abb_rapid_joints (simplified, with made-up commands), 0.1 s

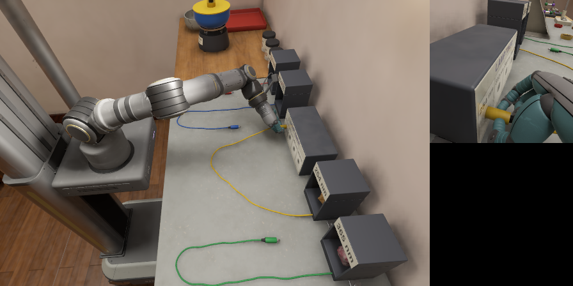R joints -162 -67 -119 80 71 -87 -10, 633 44 33, 63 -5 -78, -8 -100 0, 2, tips 11 27 90, 15 47 93, 6 38 53. Torso joints 524. Base. Camera 409 -506 631, -1 65 -76, 100 -6 -6
MoveAbsJ [-162.3,-66.9,-119.4,79.7,71.0,-87.2,-10.4], v10, fine, tool0;
g_MoveTo 2.5;
Set_thumb [11.1,27.3,89.7];
Set_index [15.3,46.8,92.7];
Set_middle [5.7,37.9,52.5];
Set_torso [523.8];
Set_base [0.0,0.0,0.0];

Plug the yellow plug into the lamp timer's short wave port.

MoveAbsJ [-161.0,-66.1,-119.0,82.3,70.8,-87.1,-9.8], v150, fine, tool0;
g_MoveTo 0.0;
Set_thumb [16.7,42.7,80.4];
Set_index [20.5,26.9,77.5];
Set_middle [5.7,37.4,53.1];
